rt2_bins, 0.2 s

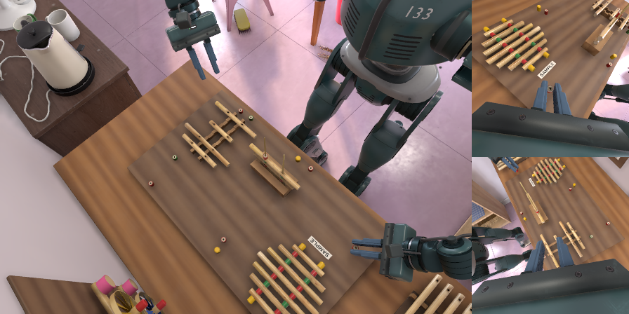R 427 -236 1115, 18 54 -82, 95 -32 0, 25. L 450 275 916, 35 -60 -72, -87 -50 0, 13. Base. Camera 679 217 1721, -21 -36 -91, -72 68 -10

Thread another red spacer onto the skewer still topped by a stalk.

0 128 128 128 128 128 128 197 124 98 148 128 128 128 255 128 128 128
